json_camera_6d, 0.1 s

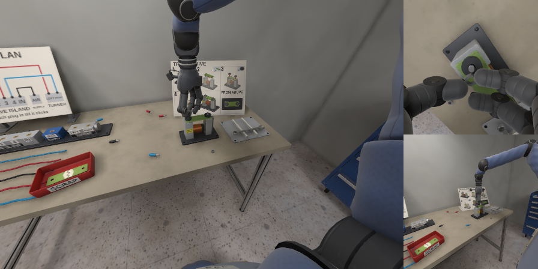R -45 -89 562, 0 76 64, 40 -59 70, 3, tips 0 -15 159, 15 13 161, -15 8 159. Base. Head -14 40. Camera 433, 0 -76 -64
{"arm": {"position": [-0.045, -0.089, 0.562], "rotation": [-0.918, -0.254, 0.304, 0.396, -0.592, 0.702], "gripper": 0.003, "thumb": [0.000, -0.015, 0.159], "index": [0.015, 0.013, 0.161], "middle": [-0.015, 0.008, 0.159]}, "base": [0.000, 0.000, 0.000], "head": [-0.246, 0.697]}

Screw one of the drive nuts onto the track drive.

{"arm": {"position": [-0.047, -0.088, 0.565], "rotation": [-0.917, -0.256, 0.305, 0.398, -0.591, 0.701], "gripper": 0.000, "thumb": [0.000, -0.011, 0.157], "index": [0.015, 0.009, 0.159], "middle": [-0.015, 0.008, 0.159]}, "base": [0.000, 0.000, 0.000], "head": [-0.245, 0.697]}
